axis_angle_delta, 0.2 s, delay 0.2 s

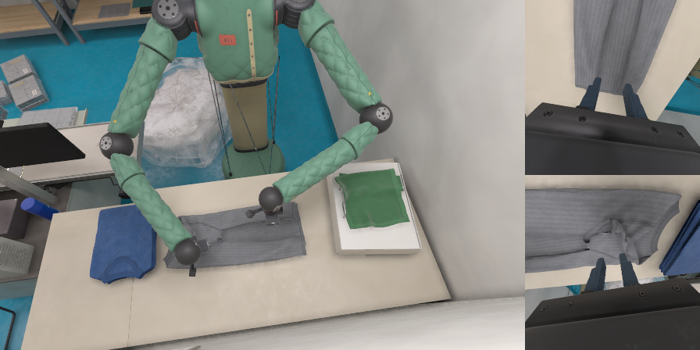R 850 -276 173, -33 -6 -94, 18 -98 0, 26. L 786 43 221, 0 0 -100, -100 0 0, 40. Base. Camera 1144 -4 1313, -46 3 -89, 12 99 -3

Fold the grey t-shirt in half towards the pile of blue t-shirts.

right position: 0.0 -0.1 0.0
left position: 0.0 0.0 0.0
base: 0.2 -1.1 1.6
